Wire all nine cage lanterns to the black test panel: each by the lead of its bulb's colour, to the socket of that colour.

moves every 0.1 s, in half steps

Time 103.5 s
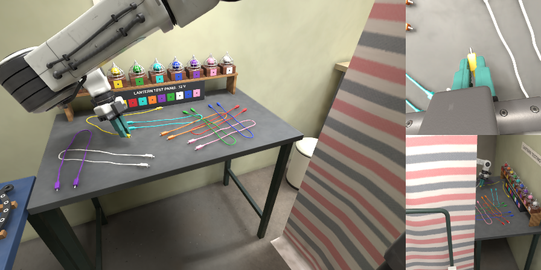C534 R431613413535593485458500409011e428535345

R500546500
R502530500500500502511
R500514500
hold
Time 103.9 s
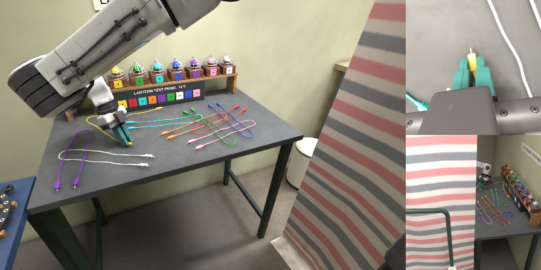C534 R431620413534593484457500410013e430538347

hold
hold
hold
hold
R501482504
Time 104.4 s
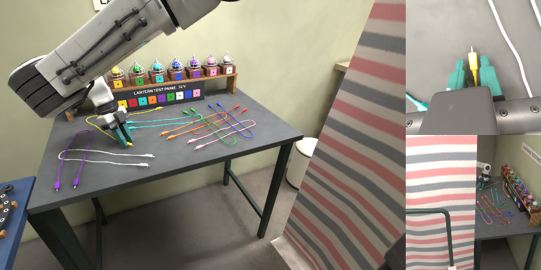C534 R431620413534593484457500410022e430538347

R504462511500498500500
R506454526498482498500
R511456540499462494500e496494507
R515466553499448494500
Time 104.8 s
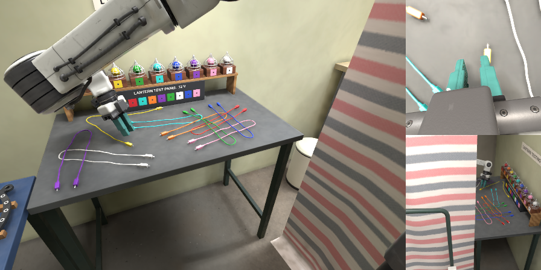C534 R432611420538592491475500403022e428536347

R515476559498440491500
R517484561498434489500
R515490559500434492500
R514492556502434492500e519528490
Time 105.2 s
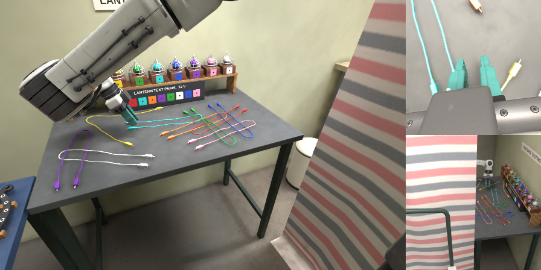C534 R436608433544589510522500403022e431541349

R512496556504434493500e520528486
R508498555506434493500e524530485
R506498553506434493500e528534484
R506498553506434493500e530534484
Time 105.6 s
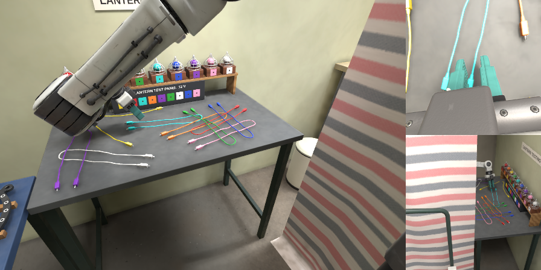C534 R438607444538586533566500425022e436547346

R506500553508434494500e532534487
R504500552507434495500
R503500552507434495500
R500500553509434496500
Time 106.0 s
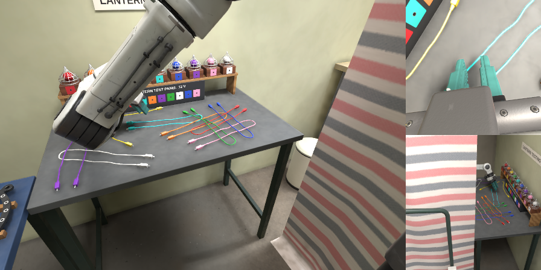C534 R438607456520583553594500465022e443554344

R498502553509434498500
R496504554509434498500
R493508556508434500500
R489514555508438502500
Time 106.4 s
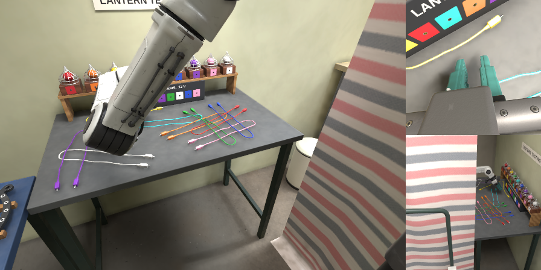C534 R437609468493579561599500512022e452562348

R486518552508444502500
R483522547506458501500
R484526544502474500500
R486524536500488502500
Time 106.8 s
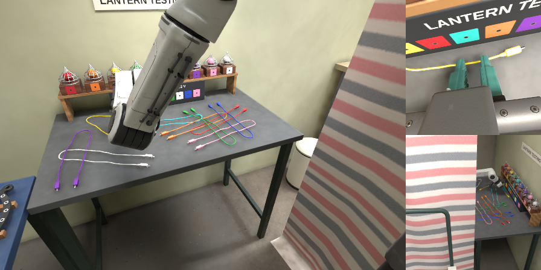C534 R434614478476577560593500538022e459567359

R492520525500496502500
R495510513
hold
hold
hold
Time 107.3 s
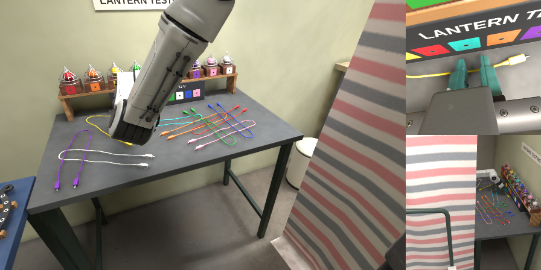C534 R433615481475577559592500539022e458567363

R502506509
R500514516
R501518515
R499518504
